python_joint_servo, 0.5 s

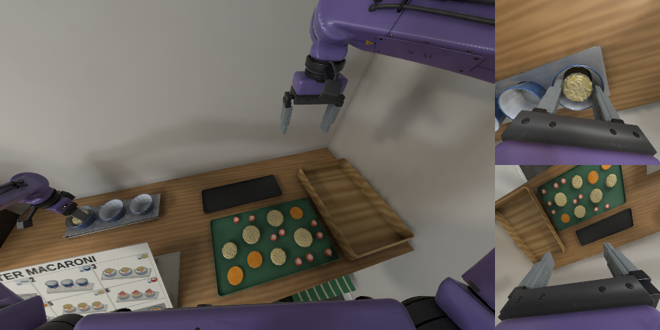R joints 152 30 51 92 -4 -112 79, 467 -160 1278, 0 0 -100, 0 100 0, 94. L joints 114 65 14 55 -25 -67 -31, 437 676 886, 0 0 -100, 30 95 0, 57. Torso joints 818. Base. Head -2 49. Camera 128 -3 1530, 65 -3 -76, -4 -100 0
right.servo_j([2.654, 0.531, 0.882, 1.599, -0.069, -1.946, 1.380])
right.gripper.move(0.094)
left.servo_j([1.994, 1.127, 0.237, 0.952, -0.441, -1.167, -0.539])
left.gripper.move(0.057)
torso.move(0.818)
base.move(0.000, 0.000, 0.000)
head.move(-0.039, 0.860)

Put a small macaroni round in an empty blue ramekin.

left.servo_j([1.963, 1.120, 0.251, 0.937, -0.427, -1.157, -0.551])
left.gripper.move(0.072)
